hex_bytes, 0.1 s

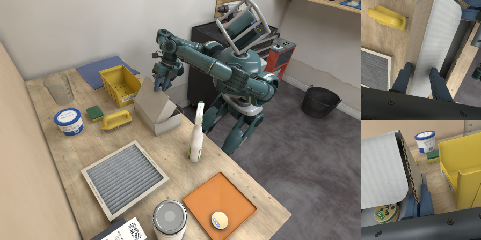R -153 664 901, -77 34 -54, -58 -1 81, 2. L -81 582 806, -30 93 -22, 75 38 55, 35. Base. Camera 772, 2 70 72, 100 -3 0

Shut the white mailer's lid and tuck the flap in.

800800800800800800FD27FF7E57F97FE7F57F9C47800800800
